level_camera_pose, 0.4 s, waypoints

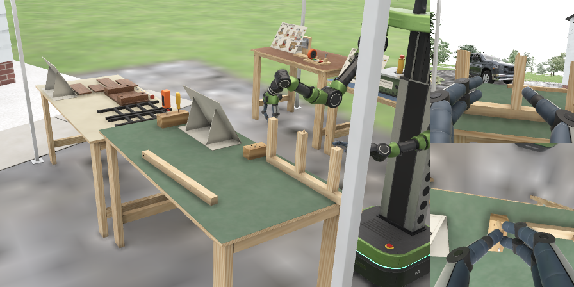R 292 836 2359, 0 99 -14, 73 -9 -68, 0, tips 0 -8 145, 12 8 147, -12 3 144. L 605 869 2084, -80 -26 -54, -55 -1 83, 59, tips 0 39 145, 12 -38 147, -12 -38 147. Base. Camera 1815, 0 38 92, 100 0 0
R573709840500599486573491432000t500500500i500500500m500500500 L651717771420474446445499583059t500500500i500500500m500500500 B500500500

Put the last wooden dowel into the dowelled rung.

R567680814496599485576493435000t500507497i500489495m500499500 L651717771420474446445499583060
